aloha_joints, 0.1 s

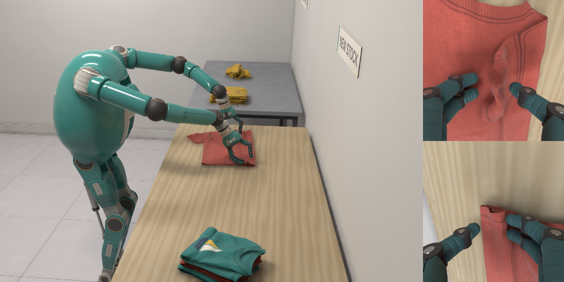R joints 77 34 -79 59 -127 49 57, 700 -161 35, 60 -1 -80, -80 0 -60, 35, tips 0 -27 145, 12 25 146, -12 25 147. L joints 83 36 -84 63 -107 60 51, 637 143 36, 34 1 -94, 94 0 34, 41, tips 0 30 145, 12 -29 146, -12 -28 146. Torso joints 486. Base. Camera 684 -2121 945, -7 92 -39, 100 8 1
[1.449, 0.620, -1.474, 1.102, -1.862, 1.046, 0.896, 0.33, 0.000, 0.030, 0.145, 0.012, -0.029, 0.146, -0.012, -0.028, 0.146, 1.346, 0.602, -1.381, 1.036, -2.222, 0.847, 0.991, 0.28, 0.000, -0.027, 0.145, 0.012, 0.025, 0.146, -0.012, 0.025, 0.147, 0.486, 0.000, 0.000, 0.000]

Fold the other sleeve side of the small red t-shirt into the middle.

[1.448, 0.628, -1.476, 1.120, -1.866, 1.048, 0.907, 0.34, 0.000, 0.031, 0.145, 0.012, -0.030, 0.146, -0.012, -0.030, 0.146, 1.347, 0.608, -1.380, 1.048, -2.223, 0.853, 0.996, 0.29, 0.000, -0.027, 0.145, 0.012, 0.026, 0.146, -0.012, 0.026, 0.147, 0.486, 0.000, 0.000, 0.000]
